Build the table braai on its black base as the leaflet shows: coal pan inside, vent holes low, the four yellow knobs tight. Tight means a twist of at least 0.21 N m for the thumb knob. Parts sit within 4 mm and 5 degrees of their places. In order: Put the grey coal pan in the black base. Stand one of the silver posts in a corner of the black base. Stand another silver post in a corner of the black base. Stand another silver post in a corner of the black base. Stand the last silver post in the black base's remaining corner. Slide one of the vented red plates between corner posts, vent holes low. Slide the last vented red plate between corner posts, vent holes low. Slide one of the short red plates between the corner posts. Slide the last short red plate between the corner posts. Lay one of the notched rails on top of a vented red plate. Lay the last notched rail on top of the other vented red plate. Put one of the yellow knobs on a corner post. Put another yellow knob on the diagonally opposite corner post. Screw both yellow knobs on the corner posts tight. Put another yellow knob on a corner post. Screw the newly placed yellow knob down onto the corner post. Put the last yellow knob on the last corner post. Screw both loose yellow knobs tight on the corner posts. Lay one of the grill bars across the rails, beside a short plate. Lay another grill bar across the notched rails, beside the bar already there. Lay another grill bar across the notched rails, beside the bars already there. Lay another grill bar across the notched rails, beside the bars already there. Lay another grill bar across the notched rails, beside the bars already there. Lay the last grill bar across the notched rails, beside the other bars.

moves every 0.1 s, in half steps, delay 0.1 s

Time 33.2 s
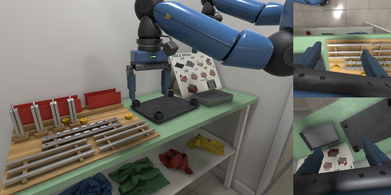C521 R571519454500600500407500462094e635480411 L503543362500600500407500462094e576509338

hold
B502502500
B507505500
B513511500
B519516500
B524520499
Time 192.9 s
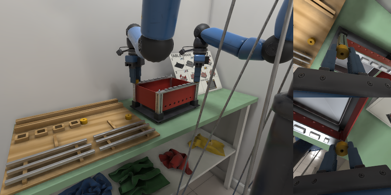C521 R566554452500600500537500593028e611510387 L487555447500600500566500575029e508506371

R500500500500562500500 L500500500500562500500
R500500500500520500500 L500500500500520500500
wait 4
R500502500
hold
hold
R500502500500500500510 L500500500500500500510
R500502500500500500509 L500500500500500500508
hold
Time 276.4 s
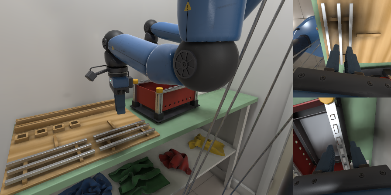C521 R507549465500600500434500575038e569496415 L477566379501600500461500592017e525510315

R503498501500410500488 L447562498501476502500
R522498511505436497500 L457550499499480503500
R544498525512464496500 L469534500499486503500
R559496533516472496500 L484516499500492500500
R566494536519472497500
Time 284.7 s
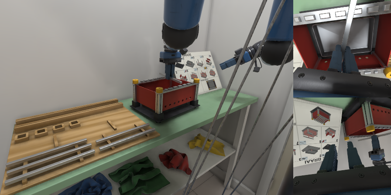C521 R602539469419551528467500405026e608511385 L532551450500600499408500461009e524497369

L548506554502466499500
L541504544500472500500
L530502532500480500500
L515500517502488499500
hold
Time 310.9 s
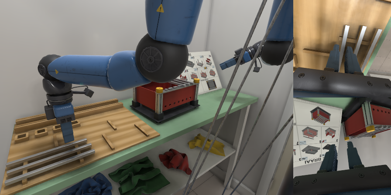C521 R602539469419551528467500405026e608511385 L437580361500600500555500417017e509510327

hold
hold
L481512485
L462524470
L459528467
L462526474
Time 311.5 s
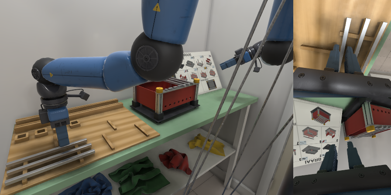C521 R603539469419551528467500405026e608511385 L433583358500600500555500417017e505509327

L472522481
L480514488
L492506493
hold
hold
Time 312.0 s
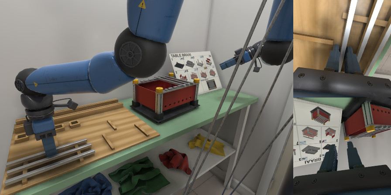C521 R602539469419551528467500405026e608511385 L426588353500600500555500417017e499508328

L500500500500498500483
hold
hold
hold
hold
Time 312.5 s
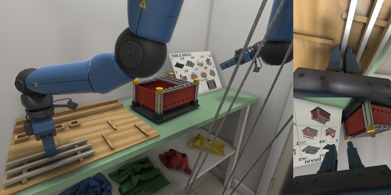C521 R603539469419551528467500405026e608511385 L426588353500600500556500417010e499508328

hold
L500494500
L502472504500502500500
L506448508500504500500
L520442517500508500500
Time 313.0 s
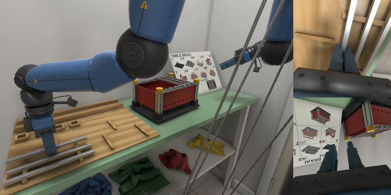C521 R602539469419551528467500405026e608511385 L426584353500600500555500417009e500508328

L536450531500514500500
L552460550500522500500
L566466563500530500500
L571468569502532499500
L572468571501532497500
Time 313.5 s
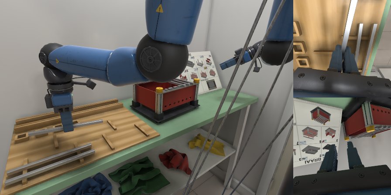C521 R603539469419551528467500405026e608511385 L440572366499600500537500407009e509510327

L574468570499532498500
L574468570500532500500
L572468571502532499500
L572466571501532497500
L572466571501532497500
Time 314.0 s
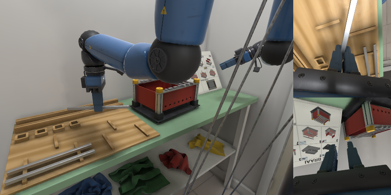C521 R603539469419551528467500405026e608511385 L460563385499600500508500400009e515510327

L573466573502532499500
L573468573502532499500
L575468572500532500500
L572468571500532500500
L573470573501532497500
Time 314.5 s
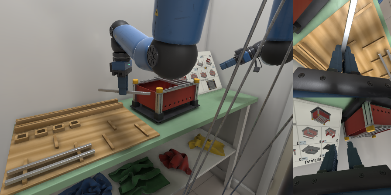C521 R602539469419551528467500405026e608511385 L480554405499600500477499403009e515510333

L576476574501534497500
L577484575500534500500
L577492575500534500500
L574496575502532499500
L568498568502530499500
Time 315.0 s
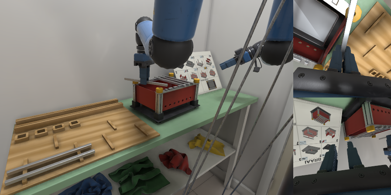C521 R602539469419551528467500405026e608511385 L501550425499600500447499415009e515507347

L563502562501528497500
L564506564501528497500
L567510565502530499500
L559510558500526500500
L544506543500518500500
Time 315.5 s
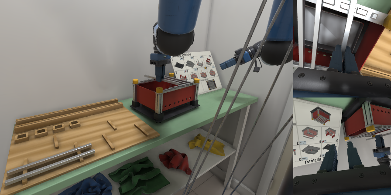C521 R602539469419551528467500405026e608511385 L519552443500600500426500433009e520501362

L523502522502510499500
hold
L499498498
hold
L500500500
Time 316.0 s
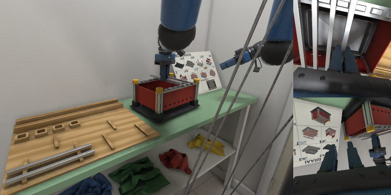C521 R603539469419551528467500405026e608511385 L524553447500600500422500438009e522498367

L500506500
L500514500
L500520500
L499520498
L501512497
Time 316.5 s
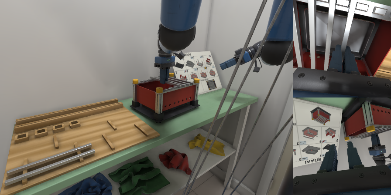C521 R603539469419551528467500405026e608511385 L524556447500600500422500438009e522498367

hold
hold
L500502500500500500513
hold
hold
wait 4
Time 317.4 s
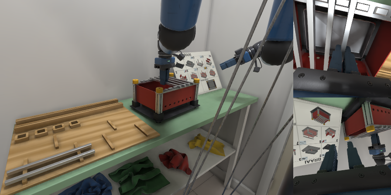C521 R603539469419551528467500405026e608511385 L524557447500600500422500438009e522498367

hold
hold
hold
L501496497
L499472498
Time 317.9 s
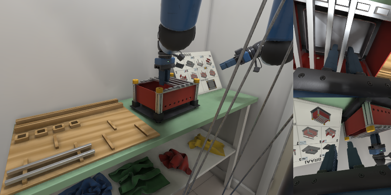C521 R603539469419551528467500405026e608511385 L524558447500600500422500438022e522498367

L498450496500500500504
L489454488500494500500
L477474473498488501500
L461494455498480501500
L446508438500472500500
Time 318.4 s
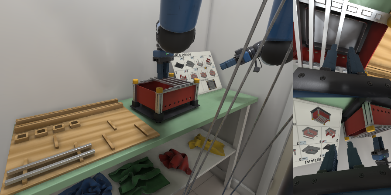C521 R603539469419551528467500405026e608511385 L520549443500600500426500433026e521500365

L438516426500466500500
L435516421500464500500
L435518421500464500500
L436520423498464501500
L434524424498464501500
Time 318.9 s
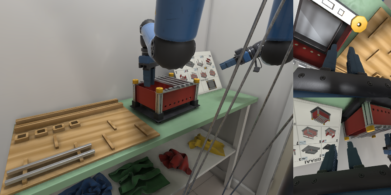C521 R602539469419551528468500405026e608511385 L503553422500600501452501412026e517507346

L434526424498466501500
L433530422500466500500
L433532422501464502500
L433532422499464503500
L434530424498464501500
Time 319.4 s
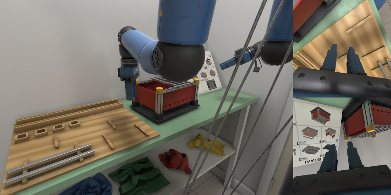C521 R603539469419551528468500405026e608511385 L486560403500600501481501402026e517510329

L436530423498466501500
L434532424499466503500
L433532422499464503500
L433532422500464500500
L433532422500464500500
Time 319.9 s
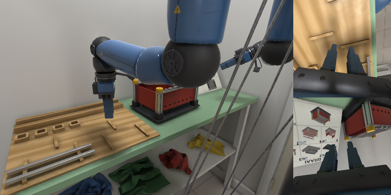C521 R603539469419551528467500405026e608511385 L468569381500600500515500401026e521511321

L433532422499466503500
L432532424499466503500
L434530428498466501500
L444524439498472501500
L460518453498480501500
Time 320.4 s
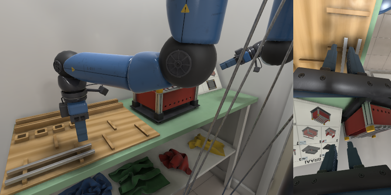C521 R603539469419551528467500405026e608511385 L448578358500600500550500413026e519511322

L477508476499488503500
L492502493
hold
hold
hold
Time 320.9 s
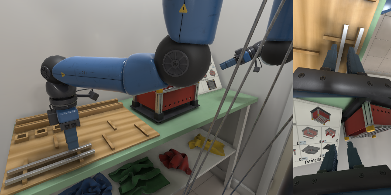C521 R603539469419551528467500405026e608511385 L444580353499600500556500417026e517511322

hold
L478512487
L458524474
L454528472
L462528474
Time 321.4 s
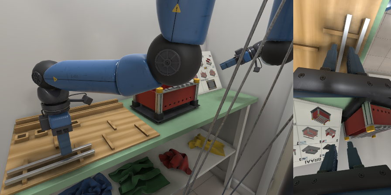C521 R603539469419551528467500405026e608511385 L438584350500600500556500417026e514510324

L472522481
L482514487
L492506493500500500500
hold
hold
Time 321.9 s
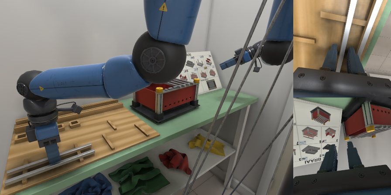C521 R602539469419551528467500405026e608511385 L433588346500600500556500417026e507510325

L500498500500500500474
hold
hold
hold
L500500500
hold
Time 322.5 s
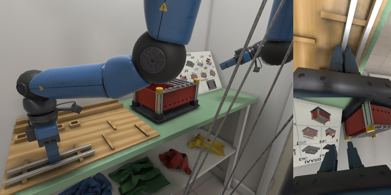C521 R603539469419551528467500405026e608511385 L433588346500600500556500417010e507510325

L500496500
L502472504500502500500
L506448508500504500500
L520444521500510500500
L534452536500516500500
L548460554500524500500
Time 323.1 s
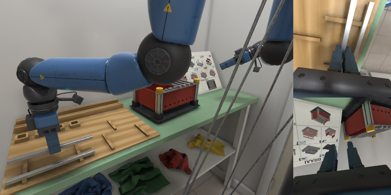C521 R602539469419551528467500405026e608511385 L435579348500600500552500415009e511510324

L562466569499532498500
L568468576499534498500
L569470577502534499500
L567468578502534499500
L569468577500534500500
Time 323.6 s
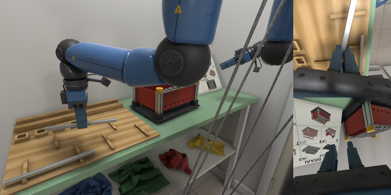C521 R603539469419551528467500405026e608511385 L449570365500600499529500404009e518511323

L569468579502534499500
L569468577501534497500
L567468578501536497500
L568468580502536499500
L569468579500534500500
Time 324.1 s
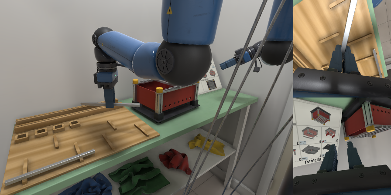C521 R603539469419551528467500405026e608511385 L470561388500600500493500400009e518511325

L569468579499534498500
L568470580501534497500
L568470580502534499500
L569474579502536499500
L570480581500536500500
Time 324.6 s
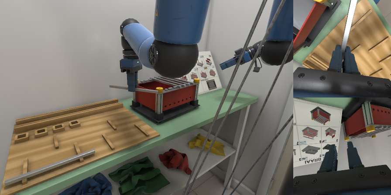C521 R603539469419551528467500405026e608511385 L489553410499600500461500408009e515509336

L570488581500536500500
L570496581501536497500
L567504578501532497500
L561508572502530499500
L551510561502528499500
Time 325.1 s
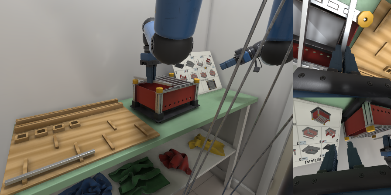C521 R603539469419551528467500405026e608511385 L508551432500600499433500426009e517505354

L542510548502522499500
L524506526500512500500
L506500508
hold
hold
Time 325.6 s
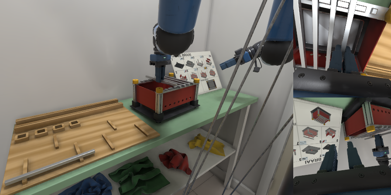C521 R603539469419551528467500405026e608511385 L518553442500600499421499438009e520500363

hold
hold
L500506500
L502516499
L501520497
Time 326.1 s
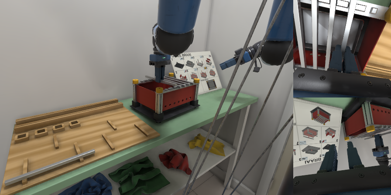C521 R603539469419551528467500405026e608511385 L517553442500600500422500438009e520501363

L499520498
hold
hold
L500502500
hold
L500504500500500500513
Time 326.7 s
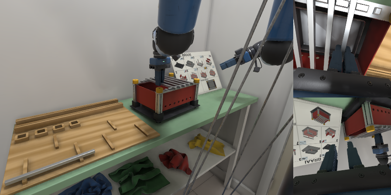C521 R603539469419551528467500405026e608511385 L517557442500600500422500438009e520501362

hold
hold
hold
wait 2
L500494500
L499470498
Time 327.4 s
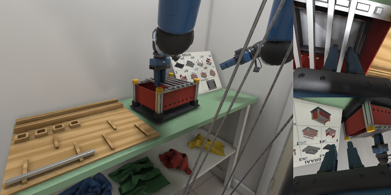C521 R603539469419551528467500405026e608511385 L517558442500600500422500438022e520501362

L498450496500498500504
L491456487500494500500
L483476475500490500500
L468496456500480500500
L455510438500472500500
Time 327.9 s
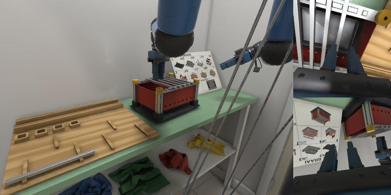C521 R603539469419551528467500405026e608511385 L515549439500600500424500435026e519502360

L448518425500468500500
L446520420500466500500
L443522419500464500500
L443526419498464501500
L444528421498464501500
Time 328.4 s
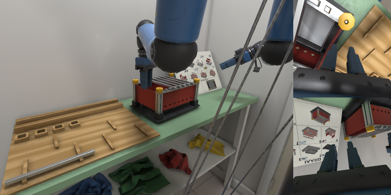C521 R602539469419551528468500405026e608511385 L501553419500600501448501415026e517508342

L444528421498464501500
L443528419498464501500
L443530419501464502500
L443530419501464502500
L443530419498464501500
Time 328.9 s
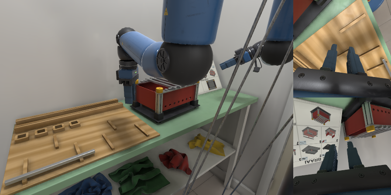C521 R603539469419551528468500405026e608511385 L484562395500600501484501401026e519511325

L444528421498466501500
L442528422499466503500
L441530420499464503500
L443530419500464500500
L444530421500464500500
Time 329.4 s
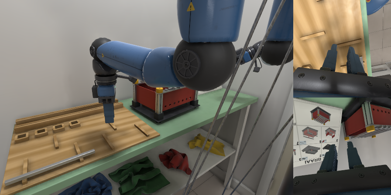C521 R603539469419551528467500405026e608511385 L468570372500600500518500402026e525511317

L441530420498464501500
L441528420496466502500
L443528423499466503500
L454524436499472503500
L464518451498480501500
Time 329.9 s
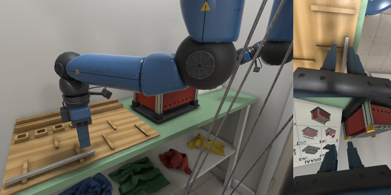C521 R603539469419551528467500405026e608511385 L453578351500600501550500413026e526511319

L477508473498488501500
hold
hold
hold
L500500500
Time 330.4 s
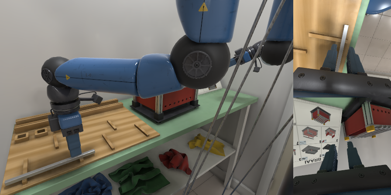C521 R603539469419551528467500405026e608511385 L449580346500600500556500417026e524511320

hold
L489506492
L469518478
L456526471
L457530473
L467526479
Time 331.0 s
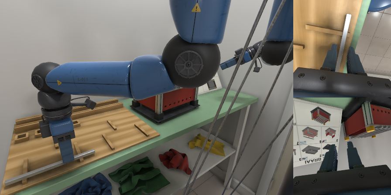C521 R603539469419551528467500405026e608511385 L443584342500600500556500417026e519511321

L477518485
L487510491
L495502496
hold
hold
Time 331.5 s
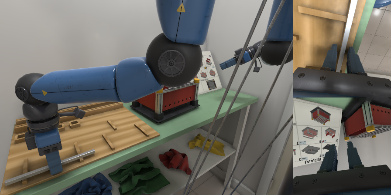C521 R603539469419551528467500405026e608511385 L438588338500600500556500417026e514510322

L500500500500500500474
hold
hold
hold
hold
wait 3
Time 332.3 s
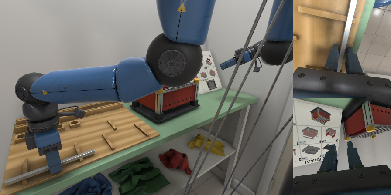C521 R603539469419551528467500405026e608511385 L438588338500600500556500417014e514510322

hold
hold
L503486501
L505460504500502500500
L510446515500506500500
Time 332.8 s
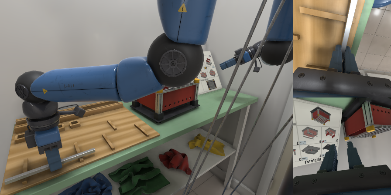C521 R602539469419551528467500405026e608511385 L438587338500600500556500417009e514510322

L522446529500512500500
L535456547500522500500
L549466565500530500500
L557470577502532499500
L561470579502534499500
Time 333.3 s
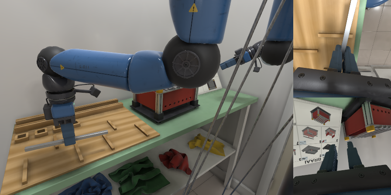C521 R603539469419551528467500405026e608511385 L445574349499600499542500409009e521511321

L560470582502536499500
L561472581501536497500
L560470582501534497500
L561470584502534499500
L561470584502536499500
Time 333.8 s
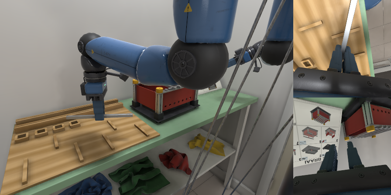C521 R603539469419551528467500405026e608511385 L462566371500600500510500400009e523511319

L561470584500536500500
L561470584500536500500
L561470584501536497500
L560470582501534497500
L561470584502534499500
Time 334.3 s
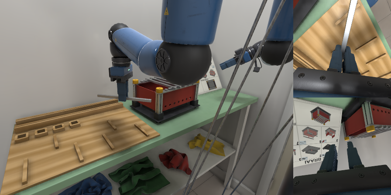C521 R603539469419551528467500405026e608511385 L479558394499600500475500403009e519511325

L560470582502536499500
L559470580502534499500
L552476572499530498500
L542484557499524498500
L539492554502524499500
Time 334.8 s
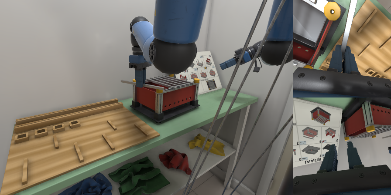C521 R603539469419551528467500405026e608511385 L496551417500600500444500417009e516509340

L545498562502526499500
L545502562500526500500
L538502552500522500500
L533506542502518499500
L532512540502518499500
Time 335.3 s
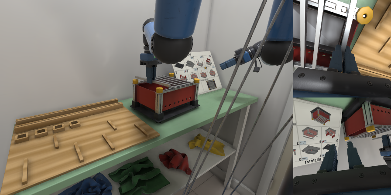C521 R603539469419551528467500405026e608511385 L507551432500600500427500432009e517505353

L523510531500514500500
hold
L501498502
L499498498502500499500
hold
